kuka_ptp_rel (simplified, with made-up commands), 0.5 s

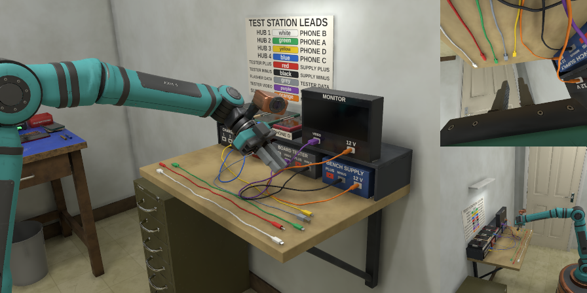R joints 1 13 96 -53 70 99, 802 -185 125, 11 -75 -65, 99 15 1, 20. Camera 67 -878 535, 59 74 -33, 77 -64 -7

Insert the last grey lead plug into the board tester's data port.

PTP_REL {A1 3.15, A2 3.10, A3 1.52, A4 -0.10, A5 -0.28, A6 6.37}
